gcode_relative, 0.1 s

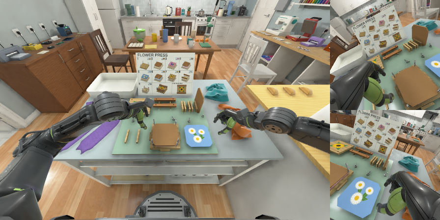R 416 -258 903, 0 37 -93, 100 0 0, 34, tips 15 13 125, 15 80 125, 6 44 74, -10 40 66, -21 39 59. L 417 87 947, -1 -23 -97, -100 0 1, 36, tips 15 -12 124, 16 -82 125, 6 -43 74, -10 -40 66, -21 -39 60. Base. Head 0 46. Camera 102 -1 1341, 70 0 -72, 0 -100 0

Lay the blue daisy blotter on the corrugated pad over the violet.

T1 G91 G1 X0.2 Y-0.1 Z-11.6 A0.0 B0.0 C0.0 S35.9
T2 G91 G1 X0.9 Y-26.7 Z-2.4 A1.1 B-0.2 C0.0 S36.1
